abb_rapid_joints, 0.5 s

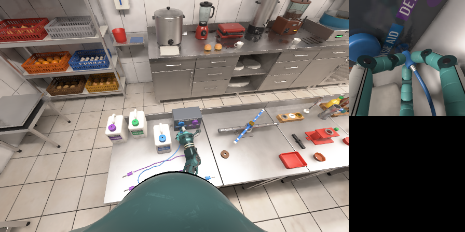R joints 20 3 66 -55 42 -126, 571 -38 37, 79 23 -57, -57 -9 -82, 13, tips 0 -11 148, 14 8 150, -14 8 150. Torso joints 741. Base. Camera 104 1 829, 61 1 -79, 2 -100 0
MoveAbsJ [19.6,3.2,65.9,-55.0,41.5,-126.3], vmax, fine, tool0;
g_MoveTo 12.8;
Set_thumb [0.0,-11.1,148.3];
Set_index [14.3,8.3,150.3];
Set_middle [-14.2,8.2,150.3];
Set_torso [741.4];
Set_base [0.0,0.0,0.0];

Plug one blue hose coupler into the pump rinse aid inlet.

MoveAbsJ [20.8,1.3,68.3,-56.7,42.3,-124.7], vmax, fine, tool0;
g_MoveTo 14.9;
Set_thumb [0.0,-11.5,147.6];
Set_index [15.6,8.4,150.5];
Set_middle [-15.2,8.2,150.3];
